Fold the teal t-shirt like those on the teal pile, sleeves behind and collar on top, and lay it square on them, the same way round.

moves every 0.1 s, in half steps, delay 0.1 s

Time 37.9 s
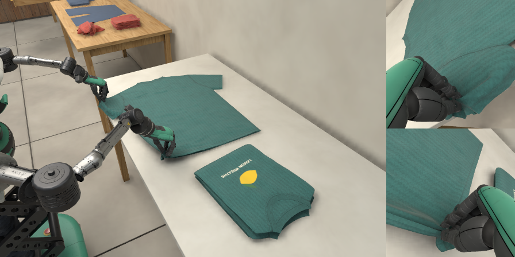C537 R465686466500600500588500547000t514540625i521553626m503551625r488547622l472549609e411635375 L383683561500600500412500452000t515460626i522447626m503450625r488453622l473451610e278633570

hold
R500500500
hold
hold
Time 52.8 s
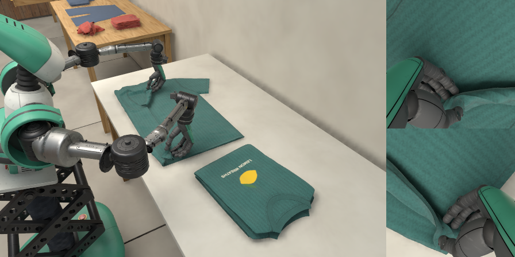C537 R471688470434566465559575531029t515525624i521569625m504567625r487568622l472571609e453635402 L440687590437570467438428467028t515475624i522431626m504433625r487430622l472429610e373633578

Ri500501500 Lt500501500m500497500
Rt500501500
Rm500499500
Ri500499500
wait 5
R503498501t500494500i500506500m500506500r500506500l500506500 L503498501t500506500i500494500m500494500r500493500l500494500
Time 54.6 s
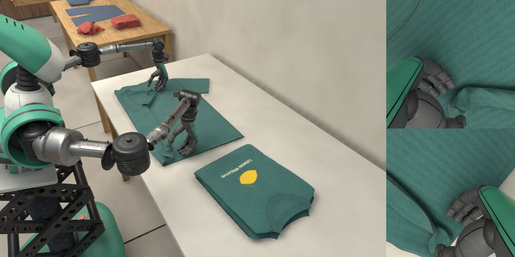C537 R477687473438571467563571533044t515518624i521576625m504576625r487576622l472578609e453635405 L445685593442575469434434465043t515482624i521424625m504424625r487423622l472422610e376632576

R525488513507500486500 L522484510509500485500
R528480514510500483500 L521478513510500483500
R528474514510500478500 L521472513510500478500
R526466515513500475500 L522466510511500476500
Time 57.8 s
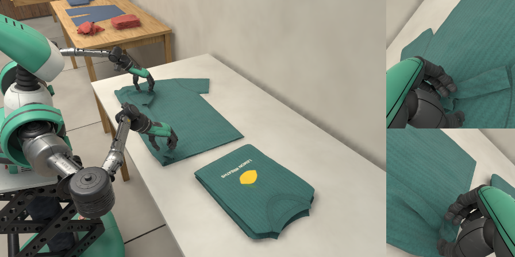C537 R465683470504600502588495546030t515525624i521569626m504570625r488570622l472572609e435635371 L433683581505600500400506496030t515476624i521431626m504430625r487430622l472428610e322635592

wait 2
L500500500
R500504500 L500504500
R499510498 L502508499
R499512498 L502510499
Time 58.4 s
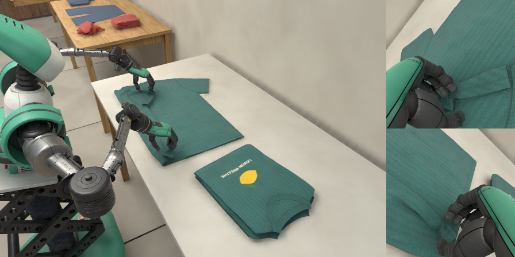C537 R465684470504600502588495547030t515525624i521569626m504570625r488570622l472572609e435635371 L433684581505600500400505496030t515476624i521431626m504430625r487430622l472428610e322635592

R499512498 L502510499
R499512498 L500510500
R499512498 L500510500
R499512498502498499500 L502510499
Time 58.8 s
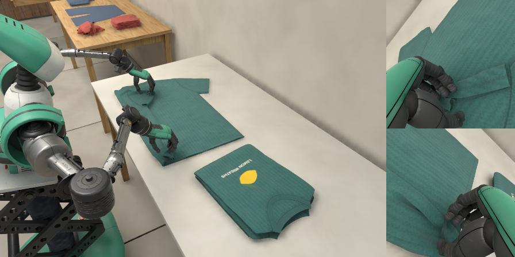C537 R465686469504600502588496547030t515525624i521569626m504570625r488570622l472572609e435636371 L434686581505600500400505496030t515476624i521431626m504430625r487430622l472428610e323636592

R499510498 L502510499
R499512498 L501510497500502500500
R499512498 L502510499
R501512497 L502510499
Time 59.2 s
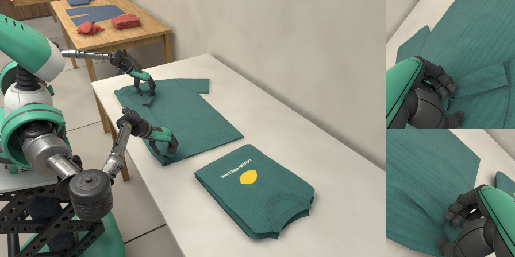C537 R464689469504600503588495547030t515525624i521569626m504570625r488570622l472572609e434637370 L434688581505600500400505496030t515476624i521431626m504430625r487430622l472428610e323636592

R501512497 L502510499e504494500
R499510498 L500510500
R499506498 L500504500
hold
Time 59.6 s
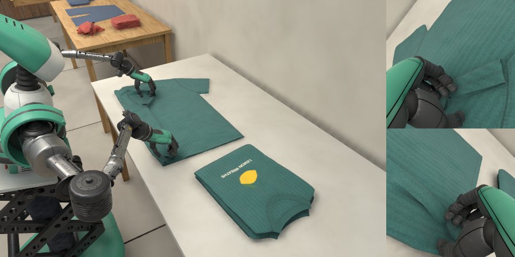C537 R465691469504600503588495547030t515525624i521569626m504570625r488570622l472572609e434637370 L434690581505600500400505497030t515476624i521431626m504430625r487430622l472428610e324636592

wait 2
R500500500
L500500500
R500502500 L500502500
L500504500
R500502500
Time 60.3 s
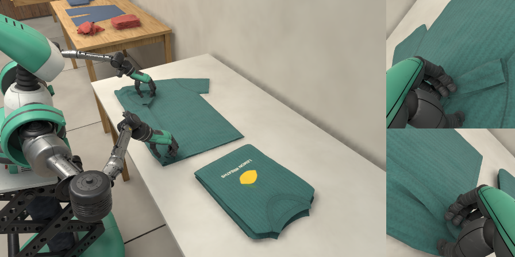C537 R465691469504600503588495547030t515525624i521569626m504570625r488570622l472572609e434637370 L434691581505600500400505497030t515476624i521431626m504430625r487430622l472428610e324636592

R500502500 L500502500
R500504500 L500502500
hold
R498502501 L500502500
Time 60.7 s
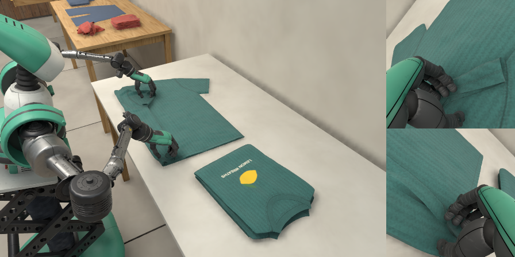C537 R465692469504600503588495547030t515525624i521569626m504570625r488570622l472572609e434637370 L434691581505600500400505497030t515476624i521431626m504430625r487430622l472428610e324636592

R498502501 L500504500
hold
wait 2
R502502499t500494500i500507500m500506500r500505500l501505500 L502502499t500505500i500494500m500494500r500494500l500495500
R504502500t500488500i500514499m500514499r500511500l501509500 L504502500t500511500i500486499m500487500r500489500l501490500
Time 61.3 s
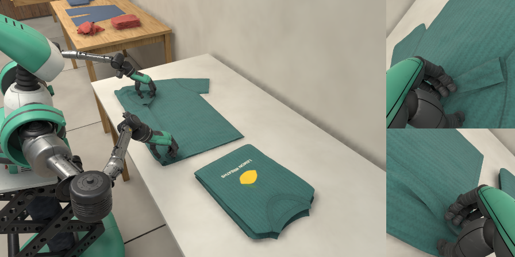C537 R464692469505600503588495547030t515524624i521569626m504570625r487570622l472573609e434637370 L434692581506600500400506497031t515476624i521431626m504430625r487430622l472427610e324636592

R505500502t500484500i500521499m500518500r500515500l500515500 L506500500t500516500i500479499m500479500r500484500l500485500
R506500504t500486500i500521498r500513500l500511500 L506500500t500516500i500478498m500479499r500487500l501490500
R506500504i500512499 L506500500t500514500i500490500m500484499
R506500504i500500501 L506502500t500510500i500500501m500498500l500497499
